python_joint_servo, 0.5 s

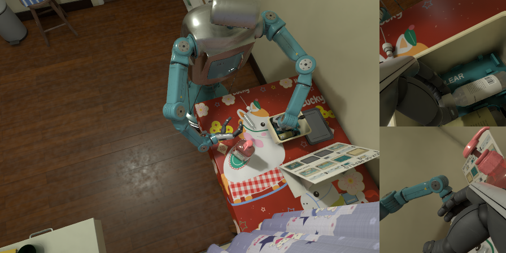R joints 80 31 -125 66 -139 -77 -61, 458 -73 846, -60 77 21, 80 58 16, 48, tips 15 15 125, 21 78 125, 4 79 126. L joints 100 17 -124 64 -73 73 54, 563 215 719, 39 25 -88, 90 8 42, 21, tips 15 -27 124, 21 -63 126, 4 -63 125. Torso joints 210. Base. Camera 834 -537 2061, -34 17 -93, 39 92 3
right.servo_j([1.396, 0.549, -2.180, 1.159, -2.424, -1.351, -1.066])
right.gripper.move(0.048)
right.move_thumb(0.015, 0.015, 0.125)
right.move_index(0.021, 0.078, 0.125)
right.move_middle(0.004, 0.079, 0.126)
left.servo_j([1.738, 0.293, -2.167, 1.113, -1.270, 1.282, 0.943])
left.gripper.move(0.021)
left.move_thumb(0.015, -0.027, 0.124)
left.move_index(0.021, -0.063, 0.126)
left.move_middle(0.004, -0.063, 0.125)
torso.move(0.210)
base.move(0.000, 0.000, 0.000)

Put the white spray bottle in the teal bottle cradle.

right.servo_j([1.336, 0.783, -2.055, 1.615, -2.142, -0.916, -1.409])
right.move_index(0.021, 0.079, 0.125)
left.servo_j([1.778, 0.311, -2.159, 1.157, -1.263, 1.306, 0.958])
left.gripper.move(0.033)
left.move_thumb(0.015, -0.022, 0.125)
left.move_index(0.021, -0.070, 0.126)
left.move_middle(0.004, -0.070, 0.125)
